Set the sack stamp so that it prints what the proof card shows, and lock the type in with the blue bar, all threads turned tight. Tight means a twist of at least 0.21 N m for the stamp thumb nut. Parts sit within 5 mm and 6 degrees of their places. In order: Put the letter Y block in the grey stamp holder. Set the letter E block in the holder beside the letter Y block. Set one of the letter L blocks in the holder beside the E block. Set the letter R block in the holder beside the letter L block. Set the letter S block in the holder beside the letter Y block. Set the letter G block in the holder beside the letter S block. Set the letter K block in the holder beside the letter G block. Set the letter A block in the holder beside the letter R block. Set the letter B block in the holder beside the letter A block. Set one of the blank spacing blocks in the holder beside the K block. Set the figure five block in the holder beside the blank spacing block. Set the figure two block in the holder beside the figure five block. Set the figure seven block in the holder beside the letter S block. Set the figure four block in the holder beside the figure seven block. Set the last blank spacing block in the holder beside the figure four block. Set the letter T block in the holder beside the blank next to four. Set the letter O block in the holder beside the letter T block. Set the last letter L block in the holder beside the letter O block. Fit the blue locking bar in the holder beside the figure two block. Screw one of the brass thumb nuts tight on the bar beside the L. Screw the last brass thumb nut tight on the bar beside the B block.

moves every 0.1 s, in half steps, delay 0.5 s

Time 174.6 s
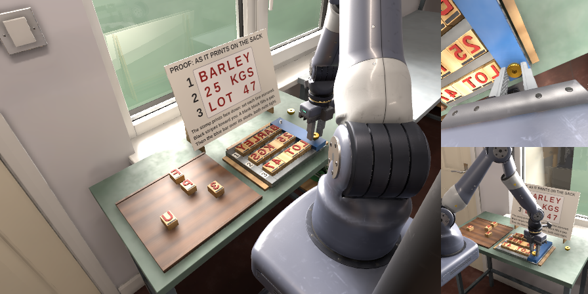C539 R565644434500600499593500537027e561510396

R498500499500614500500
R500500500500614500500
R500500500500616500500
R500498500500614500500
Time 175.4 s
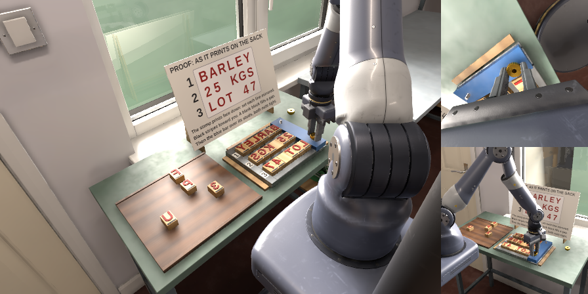C539 R565644434499600500526500403025e561510396

R501498498500606500500
R499498497500568500500
hold
hold
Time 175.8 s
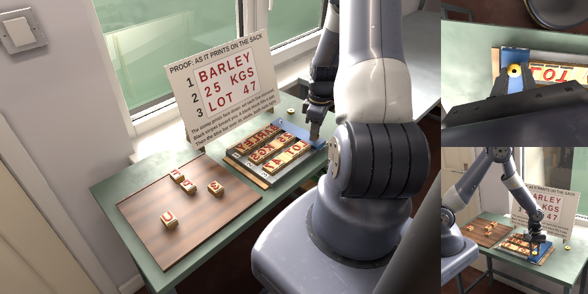C539 R565644434500600500444500417025e561510396

hold
R499498497500500500510
hold
hold
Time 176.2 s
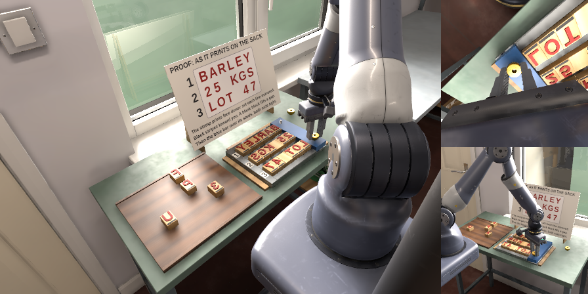C539 R565644434500600500404500473025e561510396

hold
R500500500500474500500
R501498498500430500500
R501498498500402500500
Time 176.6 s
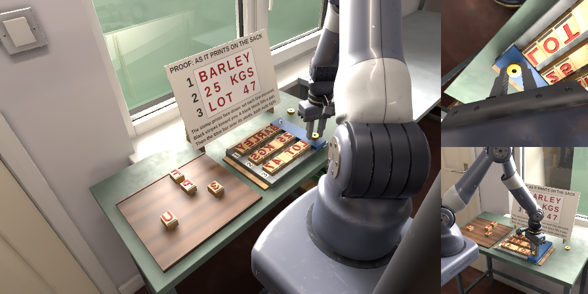C539 R565644434500600500403500475030e561510396

R500498500500394500500
R500498500500390500500
R501498498500390500500
R501500498500388500500
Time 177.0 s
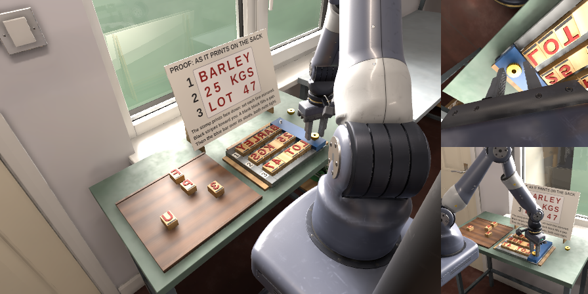C539 R565644434500600500405500467035e561510396

R498500499500388500500
R498500499500388500500
R500498500500390500500
R501498498500390500500
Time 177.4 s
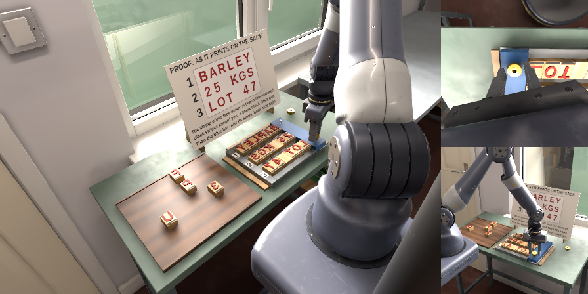C539 R565644434500600500455500411035e561510395

R501500498500390500500
R500500500501390498500
R500500500501390498500
R501498498500390500500
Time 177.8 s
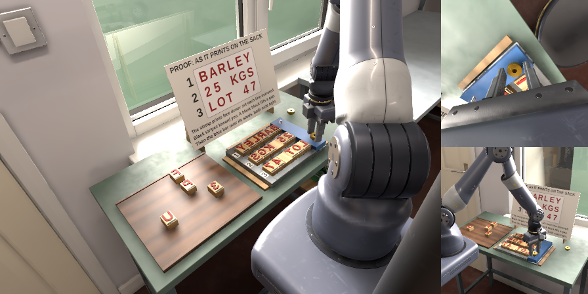C539 R565644434500600500545500411035e561510396

R501498498500390500500
R500498500500390500500
R498500499500390500500
R500500500501392498500
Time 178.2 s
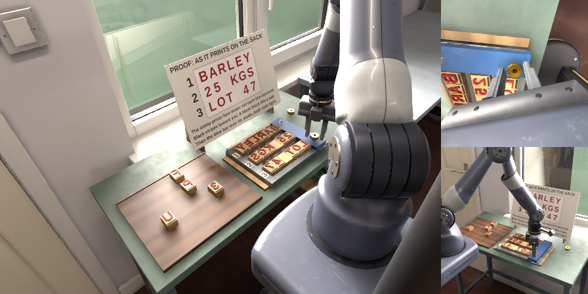C539 R565644434500600500593500463035e561510396

R501500498501390498500
R501498498500390500500
R501498498500392500500
R500498500501390498500
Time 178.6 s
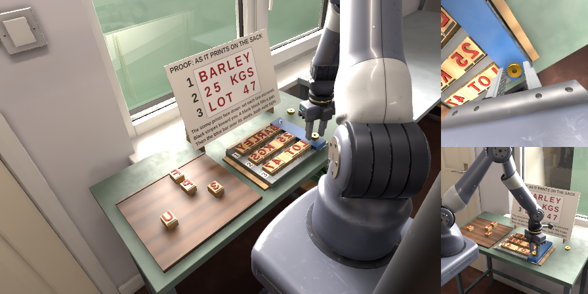C539 R565644434500600500590500544035e561510396

R498500499501390498500
R498500499500388500500
R501500498500390500500
R501498498500408500500
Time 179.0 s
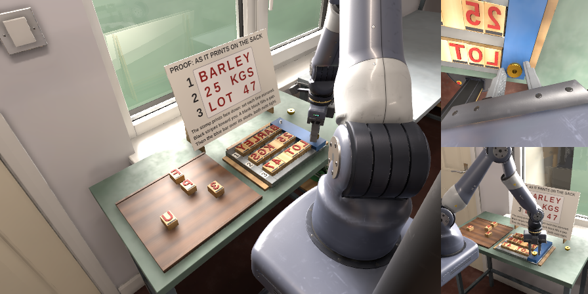C539 R566644434500600500519500598035e561510396

R501498498500438500500
R500500500500466500480
R500500500
hold
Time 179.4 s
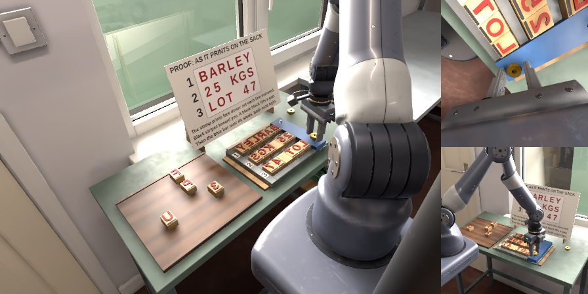C539 R565644434500600500449500586035e561510396

hold
hold
hold
R498498499500524500500
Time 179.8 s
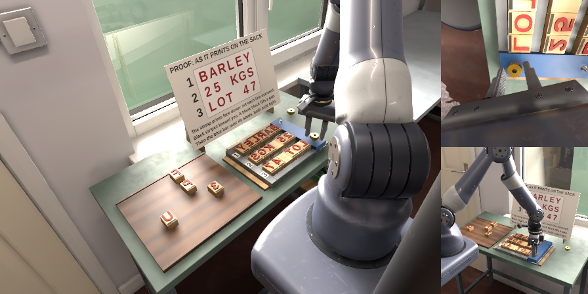C539 R566644434500600500414500551034e561510396

R498498499500570500500
R498498499500602500500
R498498499500614500500
R498498499500614500500
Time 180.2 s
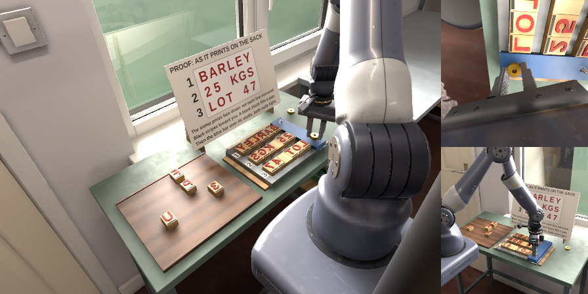C539 R566644434500600500414500550025e561510396

R498498499500614500500
R498498499500614500500
R498498499500614500500
R498498499500614500500
